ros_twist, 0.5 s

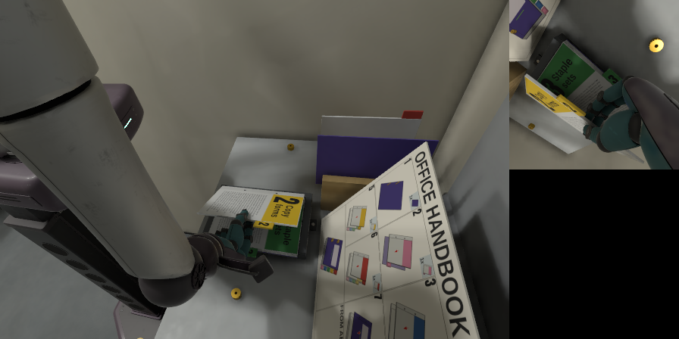R 385 15 119, -1 98 -20, 7 -20 -98, 0, tips 15 39 124, 23 55 125, 6 54 125, -10 43 56, -22 42 51. Base. Camera 535 -267 586, -25 64 -72, 97 22 -13

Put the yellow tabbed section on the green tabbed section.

twist: {linear: {x: -0.001, y: -0.006, z: -0.021}, angular: {x: -0.11, y: 0.00, z: 0.00}}
gripper: {position: 0.000}
thumb: {thumb_x: -0.003, thumb_y: -0.001, thumb_z: 0.000}
index: {index_x: 0.000, index_y: 0.000, index_z: 0.000}
middle: {middle_x: 0.000, middle_y: 0.000, middle_z: 0.000}
ring: {ring_x: 0.000, ring_y: 0.000, ring_z: 0.000}
little: {little_x: 0.000, little_y: 0.000, little_z: 0.000}
cmd_vel: {linear: {x: 0.000, y: 0.000}, angular: {z: 0.000}}
